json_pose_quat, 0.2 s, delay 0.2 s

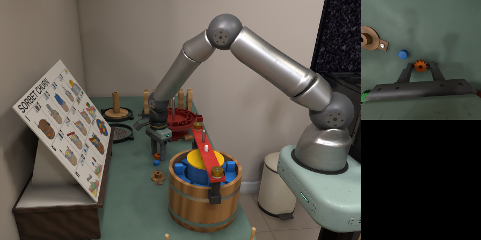R 514 -292 13, 0 0 -100, 50 -87 0, 48. Base. Camera 596 734 632, -14 -90 -41, -99 14 3
{"arm": {"position": [0.514, -0.292, 0.013], "rotation": [0.001, -0.966, -0.258, -0.001], "gripper": 0.048}, "base": [0.000, 0.000, 0.000]}

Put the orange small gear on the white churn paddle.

{"arm": {"gripper": 0.008}}
